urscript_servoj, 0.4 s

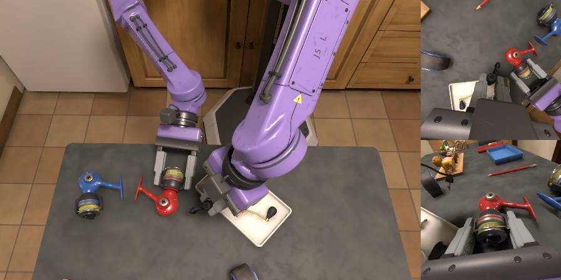R joints 62 22 85 91 -22 51 74, 600 64 23, 81 43 -39, 47 -88 0, 56. L joints 136 -13 -11 87 59 -51 -35, 617 187 143, 25 -23 -94, -36 -92 13, 17. Torso joints 719. Camera 778 302 713, -39 -30 -87, -60 80 0
servoj([1.0856, 0.3781, 1.4750, 1.5832, -0.3833, 0.8935, 1.2873]) # right
rq_move(102) # right
servoj([2.3793, -0.2262, -0.1857, 1.5125, 1.0212, -0.8848, -0.6100]) # left
rq_move(209) # left
set_torso([0.719])

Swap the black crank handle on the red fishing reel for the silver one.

servoj([1.0851, 0.3786, 1.4751, 1.5833, -0.3849, 0.8934, 1.2883]) # right
rq_move(129) # right
servoj([2.2959, -0.2220, -0.2126, 1.3567, 0.8261, -1.2097, -0.1243]) # left
rq_move(255) # left
